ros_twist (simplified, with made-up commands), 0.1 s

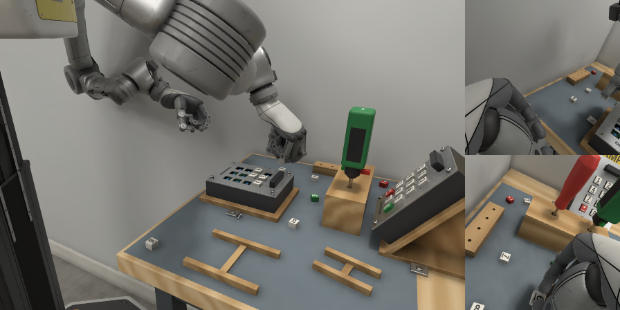R 589 -78 950, -3 22 -97, 66 -73 -18, 2, tips 18 38 122, 19 65 124, 7 48 70, -11 45 62. L 395 82 980, 21 -69 -69, -92 -38 9, 3, tips 17 -36 122, 18 -65 124, 7 -47 81, -11 -44 71. Base. Camera 361 -742 1230, 15 92 -36, 99 -16 1

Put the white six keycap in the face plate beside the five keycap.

right_twist: {linear: {x: -0.064, y: -0.051, z: 0.024}, angular: {x: -0.03, y: 0.12, z: 1.21}}
right_gripper: {position: 0.000}
right_thumb: {thumb_x: 0.000, thumb_y: 0.000, thumb_z: 0.000}
right_index: {index_x: 0.000, index_y: 0.000, index_z: 0.000}
right_middle: {middle_x: 0.000, middle_y: 0.000, middle_z: 0.000}
right_ring: {ring_x: 0.000, ring_y: 0.000, ring_z: 0.000}
left_twist: {linear: {x: 0.000, y: 0.000, z: 0.000}, angular: {x: 0.00, y: 0.00, z: 0.00}}
left_gripper: {position: 0.004}
left_thumb: {thumb_x: 0.000, thumb_y: 0.000, thumb_z: 0.000}
left_index: {index_x: 0.000, index_y: 0.000, index_z: 0.000}
left_middle: {middle_x: 0.000, middle_y: 0.000, middle_z: 0.000}
left_ring: {ring_x: 0.000, ring_y: 0.000, ring_z: 0.000}
cmd_vel: {linear: {x: 0.000, y: 0.000}, angular: {z: 0.00}}
